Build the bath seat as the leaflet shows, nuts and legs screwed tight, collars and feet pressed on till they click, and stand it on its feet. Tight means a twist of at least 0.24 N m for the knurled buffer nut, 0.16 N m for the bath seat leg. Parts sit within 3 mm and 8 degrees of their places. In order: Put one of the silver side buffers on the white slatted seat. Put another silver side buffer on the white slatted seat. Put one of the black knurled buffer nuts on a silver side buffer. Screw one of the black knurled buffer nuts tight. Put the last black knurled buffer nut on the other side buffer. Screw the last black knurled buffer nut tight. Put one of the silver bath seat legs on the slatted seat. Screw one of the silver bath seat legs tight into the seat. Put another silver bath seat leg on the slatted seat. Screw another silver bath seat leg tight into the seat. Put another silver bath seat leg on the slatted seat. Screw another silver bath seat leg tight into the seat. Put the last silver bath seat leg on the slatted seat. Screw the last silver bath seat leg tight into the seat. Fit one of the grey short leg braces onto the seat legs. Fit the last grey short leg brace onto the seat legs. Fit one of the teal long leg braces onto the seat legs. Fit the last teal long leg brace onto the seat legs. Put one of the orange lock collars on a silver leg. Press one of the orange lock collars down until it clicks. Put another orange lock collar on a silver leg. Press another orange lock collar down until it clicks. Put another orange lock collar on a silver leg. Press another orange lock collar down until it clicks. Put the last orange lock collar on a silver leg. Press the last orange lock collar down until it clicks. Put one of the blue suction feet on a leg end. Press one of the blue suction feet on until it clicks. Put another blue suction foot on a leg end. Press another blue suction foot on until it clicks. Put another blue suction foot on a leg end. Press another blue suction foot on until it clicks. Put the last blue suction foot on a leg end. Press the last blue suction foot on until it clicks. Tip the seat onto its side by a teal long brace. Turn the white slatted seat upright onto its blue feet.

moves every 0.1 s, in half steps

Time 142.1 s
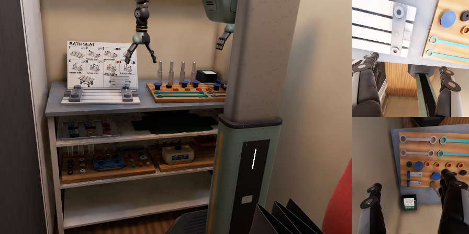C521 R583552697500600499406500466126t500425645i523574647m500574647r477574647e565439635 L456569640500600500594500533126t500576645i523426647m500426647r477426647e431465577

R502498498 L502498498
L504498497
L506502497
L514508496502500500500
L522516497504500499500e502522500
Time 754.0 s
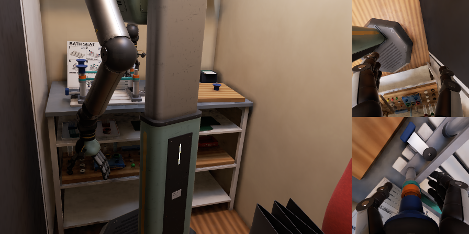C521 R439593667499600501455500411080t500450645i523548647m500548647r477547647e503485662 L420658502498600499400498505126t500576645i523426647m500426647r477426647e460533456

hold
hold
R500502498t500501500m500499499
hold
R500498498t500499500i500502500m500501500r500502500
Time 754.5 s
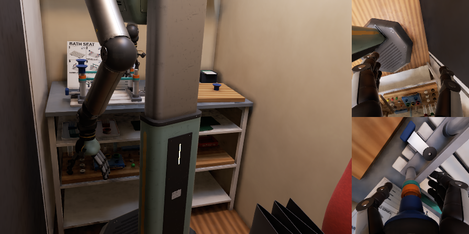C521 R439594667499600501455500411079t500450645i523548647m500547646r477547647e503485662 L420658503498600498400498505126t500576645i523426647m500426647r477426647e460533456

R500478498m500502500
R498452498t500498500m500503500
R498418498500500498500
R504394499497500496500m500501500
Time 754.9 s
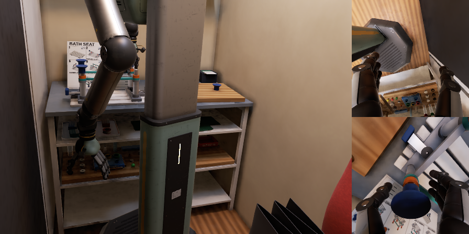C521 R438584667499600501455500411082t500449645i523549647m500549646r477549647e505479663 L420658503498600498400498505126t500576645i523426647m500426647r477426647e460533456

R525392502e530434508
R550406509e552436506 Le500500502
R586450519500502498500e582464506
R615496525e603492498
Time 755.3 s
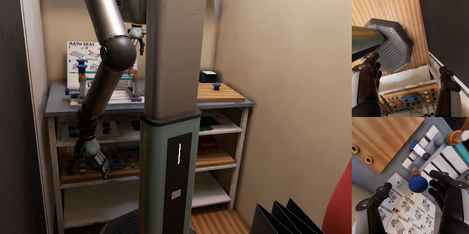C521 R449565670501600500454500411083t500449645i523549647m500550646r477549647e517468665 L420658502498600499400498505126t500576645i523426647m500426647r477426647e460533456

R628522529
R628532529500502500500
R625536525
R621534524500502500500
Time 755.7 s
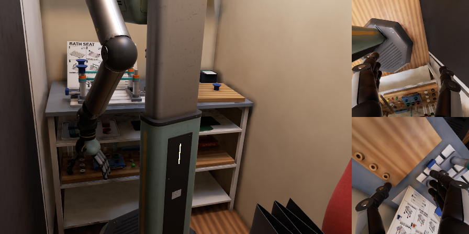C521 R476572677500600500453500412083t500449645i523549647m500550646r477549647e541470661 L421658503498600498400498505126t500576645i523426647m500426647r477426647e460533456

R625536525
R623534526
R625536525500502498500
R621534526e561502464
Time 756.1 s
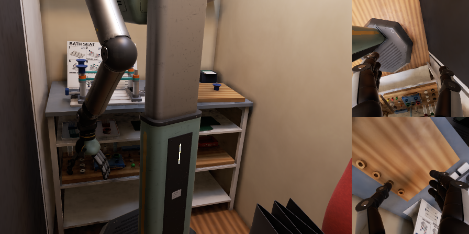C521 R504580683501600499452500412083t500449645i523549647m500550646r477549647e560473653 L420658503498600498400498505126t500576645i523426647m500426647r477426647e460533456

R621534526500502500500
R621534526
R623534524
R623534526502502500500
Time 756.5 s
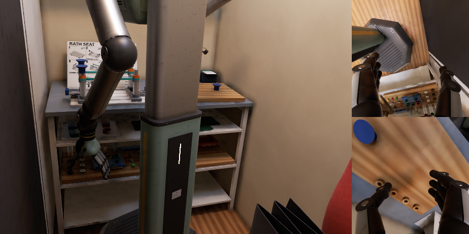C521 R531588690500600499451499413083t500449645i523549647m500550646r477549647e571474645 L420658503498600498400498505126t500576645i523426647m500426647r477426647e460533456

R621534526
R621532526
R615530523500502498500
R600528521
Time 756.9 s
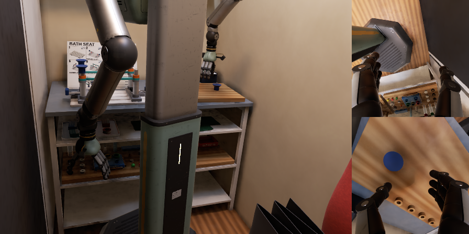C521 R557596696500600499450499413083t500449645i523549647m500550646r477549647e574476642 L420658503498600498400498505126t500576645i523426647m500426647r477426647e460533456

R575520517502502500500
R548512511
R525504504
R506498499
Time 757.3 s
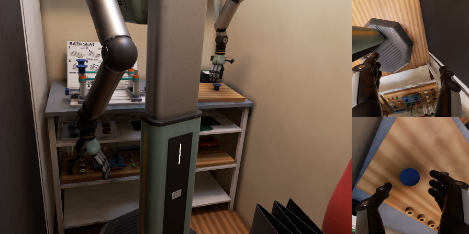C521 R569600699500600499450499414083t500449645i523549647m500550646r477549647e573477643 L420658503498600498400498505126t500576645i523426647m500426647r477426647e460533456

hold
hold
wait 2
R498500498
hold
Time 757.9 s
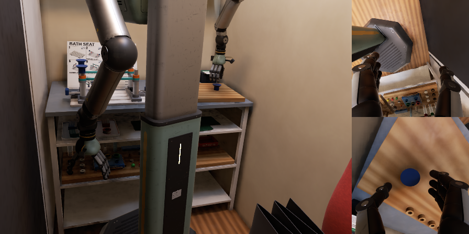C521 R569600699500600500449500414083t500449645i523549647m500550646r477549647e573477643 L420658503498600498400498505126t500576645i523426647m500426647r477426647e460533456

hold
hold
R500518498t500504500i500497500m500496501r500497500
R500538498t500506500i500495500m500494501r500496500
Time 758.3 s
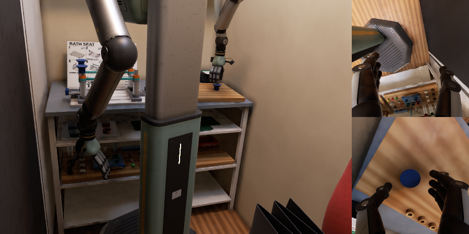C521 R569603699501600499449500414081t500450645i523548647m500548647r477548647e572478644 L420658503498600498400498505126t500576645i523426647m500426647r477426647e460533456

R498548498t500505500m500495500r500496500
R500548498502500500500i500496500m500496500r500496500
R500540498t500502500
R500526498i500498500
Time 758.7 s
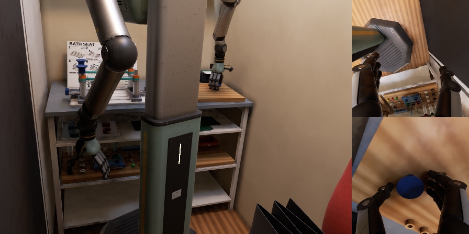C521 R569613699500600500449500414072t500454645i523544647m500544647r477544647e567484647 L420658503498600498400498505126t500576645i523426647m500426647r477426647e460533456

R500512498t500501500m500499500
Rt500508500i500494500m500494500r500495500
Rt500501500i500499500m500499500r500499500
hold
R498498498t500501500i500499500m500499500r500499500
Rt500505500i500495500m500495500r500495500
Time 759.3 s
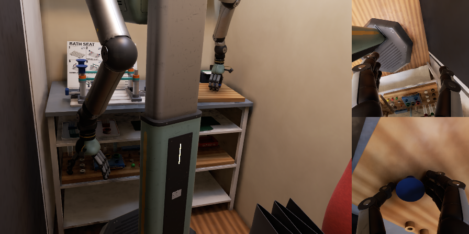C521 R569614699500600500449500414067t500456645i523542647m500541647r477542647e566485647 L420658503498600498400498505126t500576645i523426647m500426647r477426647e460533456

Rt500509500i500491500m500491500r500491500
Rt500511500i500489500m500489500r500489500
Rt500512500i500488500m500488500r500488500
Rt500512500i500488500m500488500r500488500
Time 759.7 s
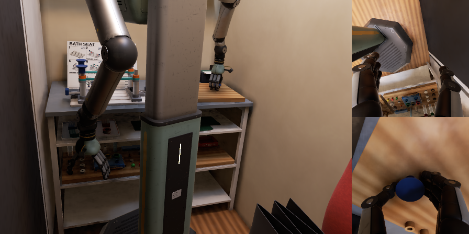C521 R569614699500600500449500414047t500466645i523531647m500531647r477531647e566485647 L420658503498600498400498505126t500576645i523426647m500426647r477426647e460533456

Rt500512500i500488500m500487500r500487500
Rt500503500i500488500m500488500r500488500
Rt500502499i500500499m500500499r500500499
Rt500506498i500501499m500497498r500501499
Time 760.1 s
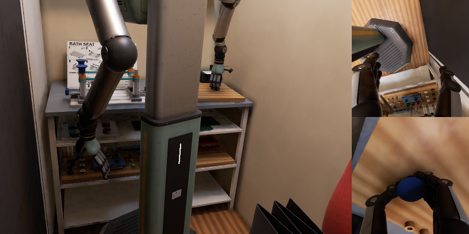C521 R569614699500600500449500414033t500472645i523519647m500523648r477519647e566485647 L420658503498600498400498505126t500576645i523426647m500426647r477426647e460533456

Rt500512496i500501498m500496497r500500498
Rm500494498
R500496498t500510497i500495499m500490497r500495499
R500484498m500489497
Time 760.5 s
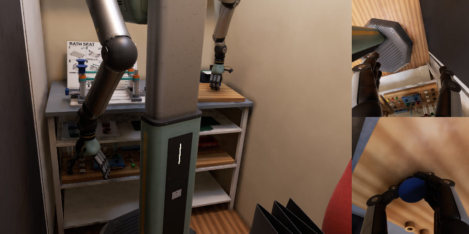C521 R569614699500600500449500414027t500479643i523520645m500524647r477519645e566485647 L420658503498600498400498505126t500576645i523426647m500426647r477426647e460533456

R500472498t500506499i500496500m500488497r500496500
R499468496t500506499i500497500
R499472496t500507499m500487497r500498500
R499484496i500498500r500498500
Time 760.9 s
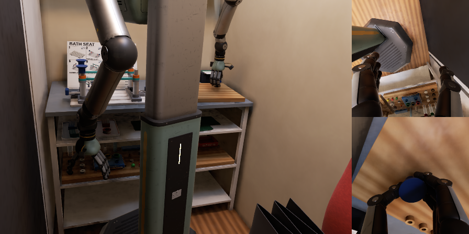C521 R569608699501600500449500414026t500480644i523516645m500523646r477515645e569481646 L420658503498600498400498505126t500576645i523426647m500426647r477426647e460533456

Rt500508498i500498500
Rm500487497r500498500
hold
R498492498
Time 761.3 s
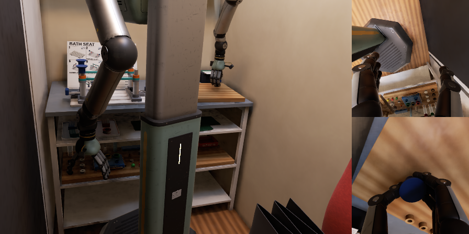C521 R569608699500600500449500414025t500480644i523514645m500523647r477514645e570481645 L420658503498600498400498505126t500576645i523426647m500426647r477426647e460533456

R489476494500496502500t500509497i500498499m500486496r500498499
R476458488500490502500
R447448474498480500500
R417446462498472500500
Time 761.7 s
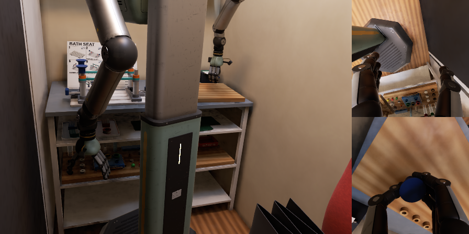C521 R563600696500600500457500410024t500481644i523512644m500522647r477513644e574477642 L421658503498600498400498505126t500576645i523426647m500426647r477426647e460533456

R398450455500464500500
R385454451500458500500
R381460450498458500500
R381466448498458500500
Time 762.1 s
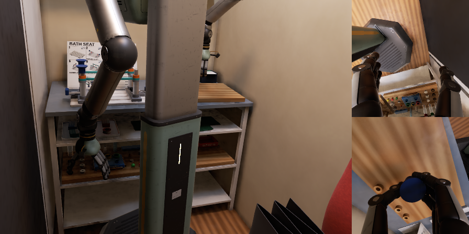C521 R539590686500600500485500401024t500481644i523512644m500522647r477513644e577474640 L420658503498600498400498505126t500576645i523426647m500426647r477426647e460533456

R381468448500456500500
R383466449500458500500t500508498i500500501m500485496
R379466450498458500500e457498539
R383468449498458500500e444494545
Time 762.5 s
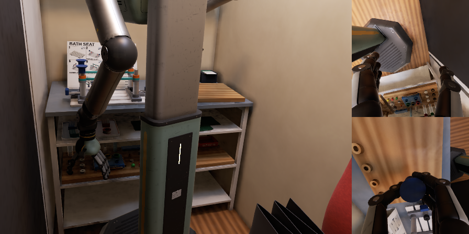C521 R513583674500600500518500402024t500481644i523513645m500522647r477512644e570474646 L420658503498600498400498505126t500576645i523426647m500426647r477426647e460533456

R383466447498458500500
R386466443498458500500
R386466441498458498500
R385466439498456498500
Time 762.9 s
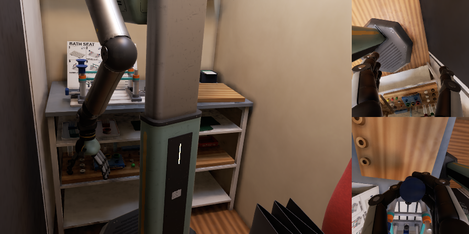C521 R488576662501600499548499412023t500481644i523512645m500522647r477512644e554474656 L420658503498600498400498505126t500576645i523426647m500426647r477426647e460533456

R386466433496456499500e387486544
R390466428495458497500e375470540
R396466419493458493500e361456530
R405468411493458491500e353452515
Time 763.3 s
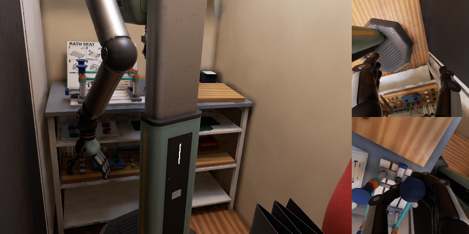C521 R465569647504600496574494433023t500481644i523512645m500522647r477512644e526468664 L420658503498600498400498505126t500576645i523426647m500426647r477426647e460534456

R415478410493462491500e354456500
R431494418492468489500e369476490
R455514444495478493500e409502488
R475526467497488496500
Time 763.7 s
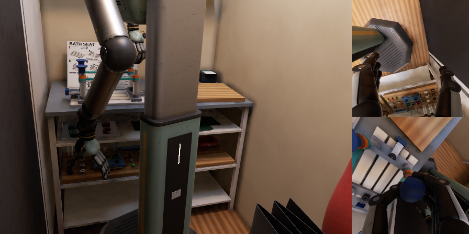C521 R450568630513599494587486453023t500481644i523512645m500522647r477512644e499463663 L420658502498600498400498505126t500576645i523426647m500426647r477426647e460533456

R494520489
R502506498
hold
Rt500509497i500499499m500484494r500498500
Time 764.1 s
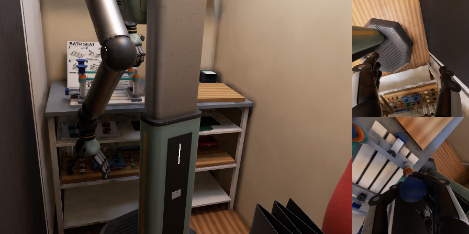C521 R449571629514599494588485455025t500480644i523513645m500522647r477512644e496465662 L420658503498600498400498505126t500576645i523426647m500426647r477426647e460533456

R502498498500498500500
R502502498
R504508499500500502500
R506510501
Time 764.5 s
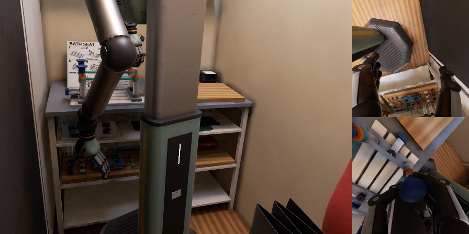C521 R449572628513599494588485455026t500479645i523512644m500523647r477513645e496465662 L420658503498600498400498505126t500576645i523426647m500426647r477426647e460533456

R508508501502500502500
R506508499t500511497m500484495
R504510497
R500510498
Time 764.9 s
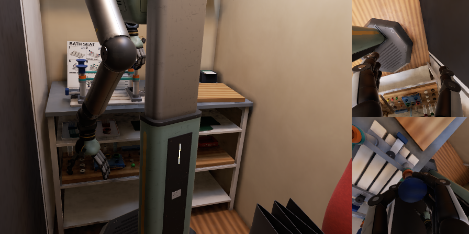C521 R450574629513599495588486455027t500479645i523512644m500523647r477513645e497467663 L420658503498600498400498505126t500576645i523426647m500426647r477426647e460533456

R500510498
R502510498
R502510498
R502510498i500500501
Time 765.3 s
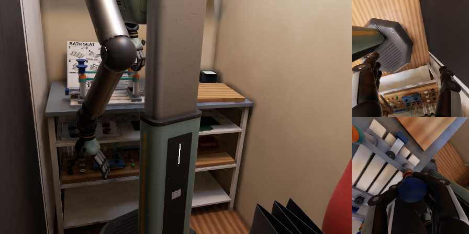C521 R450577629513599495588486455027t500479645i523512644m500523647r477513645e496468662 L420658503498600498400498505126t500576645i523426647m500426647r477426647e460533456

R502510498
R502508498
R502504498
hold
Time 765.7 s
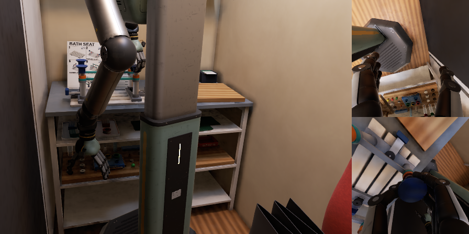C521 R450578629513599495588486455027t500479645i523513646m500523647r477513645e496469662 L420658503498600498400498505126t500576645i523426647m500426647r477426647e460533456

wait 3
Rt500508498m500488497r500498499
Rt500502500m500496500r500499500
Rt500499500i500501500m500501500r500501500
hold
Rt500499500i500502500r500501500
Ri500502500m500501500r500502500
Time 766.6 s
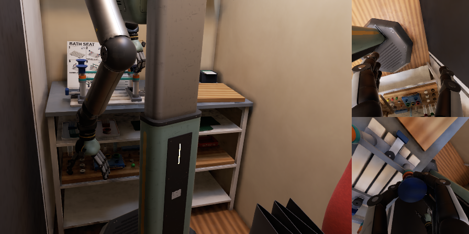C521 R450578629513599495588486455031t500476645i523514646m500525648r477514645e496469662 L420658503498600498400498505126t500576645i523426647m500426647r477426647e460533456

Rt500497500i500504500m500503500r500504500
Rt500493499i500510500m500507499r500511500
Rt500488499i500514501m500509499r500515501
Rt500488500i500516501m500510499r500516501
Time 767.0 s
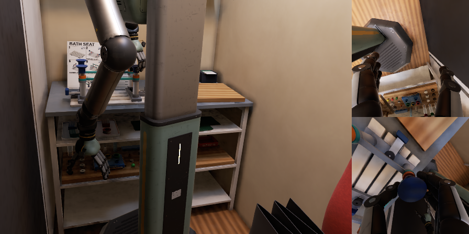C521 R450578629513599495588486455045t500469645i523525646m500532647r477525646e496469662 L420658503498600498400498505126t500576645i523426647m500426647r477426647e460533456

Rt500488500i500515501m500510500r500515501
Rt500488500i500514500m500511500r500514501
Rt500488500i500513500m500511500r500513500
Rt500488500i500512500m500511500r500512500
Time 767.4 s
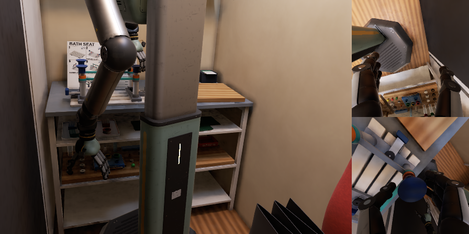C521 R450578629513599495588486455070t500457645i523541647m500544647r477541647e496469662 L420658503498600498400498505126t500576645i523426647m500426647r477426647e460533456

Rt500492500m500506500
Rt500496500m500502500
hold
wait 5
R500500498502500502500
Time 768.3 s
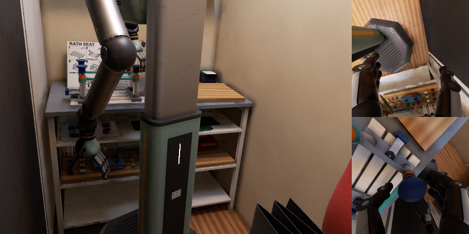C521 R450578629512599495588487455079t500451645i523547647m500548647r477547646e496469662 L420658503498600498400498505126t500576645i523426647m500426647r477426647e460533456

R502504498503500504500
R504508497501500506500
R504510497501500506500
R504510497503500506500
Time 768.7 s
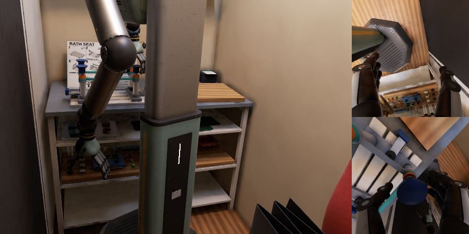C521 R450580629509600496589491455079t500451645i523547647m500548647r477547646e498471663 L420658503498600498400498505126t500576645i523426647m500426647r477426647e460533456

R504510497503500506500
R502510498503500506500
R502510498503500506500
R502510498503500508500
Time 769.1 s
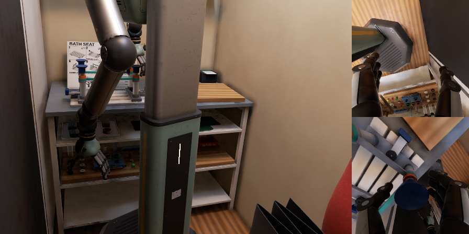C521 R450583629504600498589495455079t500451645i523547647m500548647r477547646e500472663 L420658503498600498400498505126t500576645i523426647m500426647r477426647e460533456

R504510497503500508500
R504510497503500506500
R504510497503500506500
R502510498
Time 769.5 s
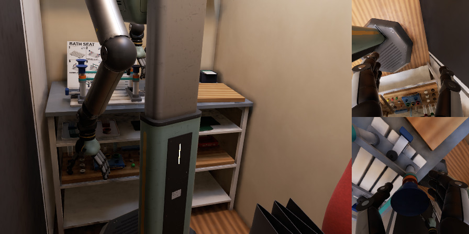C521 R451586628500600500589500455079t500451645i523547647m500548647r477547646e502474663 L420658503498600498400498505126t500576645i523426647m500426647r477426647e460533456

R500508498
R500510500
R502510498
R502510498
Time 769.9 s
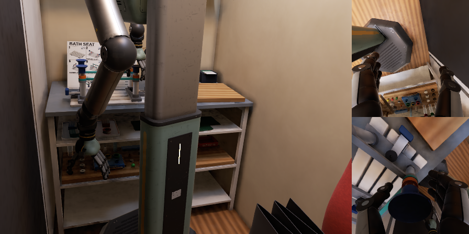C521 R451588628500600500589500455079t500451645i523547647m500548647r477547646e502476663 L420658503498600498400498505126t500576645i523426647m500426647r477426647e460533456

R502510498
R500510498
R500510498
R502510498
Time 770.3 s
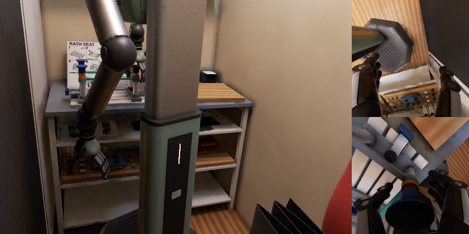C521 R451591628500600500589500455079t500451645i523547647m500548647r477547646e502478663 L420658503498600498400498505126t500576645i523426647m500426647r477426647e460533456

R502510498
R502510500
R500508500500500500500
R500510498
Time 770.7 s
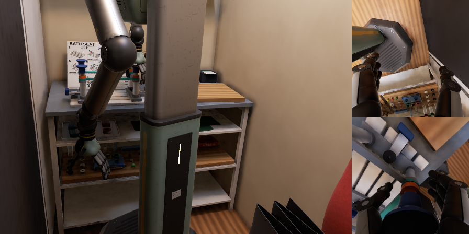C521 R451593629500600500589500455079t500451645i523547647m500548647r477547646e502479663 L420658503498600498400498505126t500576645i523426647m500426647r477426647e460533456

R502512498t500499500
R504512497
R504516497e494504499
R504520497
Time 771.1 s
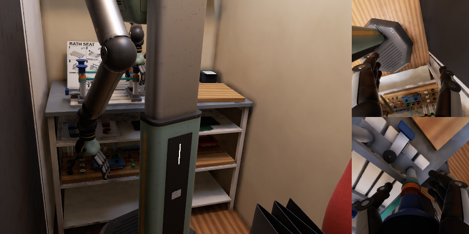C521 R450594629499600500589501455079t500451645i523547647m500548647r477547646e501479663 L420658502498600499400498505126t500576645i523426647m500426647r477426647e460533457

R506522497
R506526497
R500500500500500500500m500499499
hold
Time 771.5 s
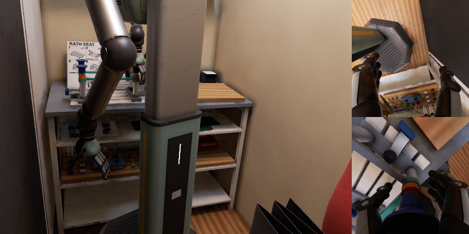C521 R450593629498600500589501455079t500451645i523547647m500547646r477547646e502479663 L420658503498600499400498505126t500576645i523426647m500426647r477426647e460533457

hold
hold
hold
Rm500500501
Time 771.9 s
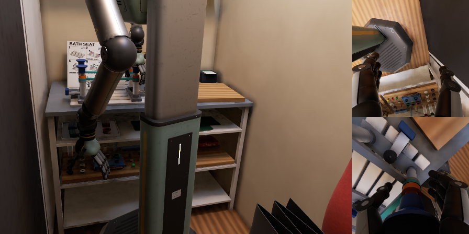C521 R450593629498600500589502455079t500451645i523547647m500547646r477547646e501479663 L420658503498600499400498505126t500576645i523426647m500426647r477426647e460533456

R502492500t500498500i500503500m500502501r500502500
R500472500500500498500m500502501
R500446498t500497500m500502500r500502500
R499424496t500499500i500501500m500501500
